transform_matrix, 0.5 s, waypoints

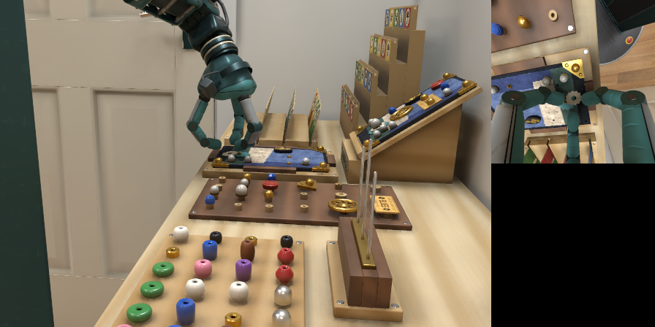R 257 33 25, 6 -2 -100, -30 95 -3, 30, tips 0 -23 137, 20 12 136, -20 12 137. Base. Camera -111 -777 248, 42 86 -27, 90 -44 2
matrix: -0.953 -0.296 0.059 0.257 -0.297 0.955 -0.015 0.033 -0.052 -0.032 -0.998 0.025; gripper: 0.030; thumb: 0.000 -0.023 0.137; index: 0.020 0.012 0.136; middle: -0.020 0.012 0.137
base: 0.000 0.000 0.000

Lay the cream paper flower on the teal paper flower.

matrix: -0.953 -0.296 0.067 0.257 -0.297 0.955 -0.013 0.034 -0.060 -0.033 -0.998 0.012; thumb: 0.000 -0.024 0.137
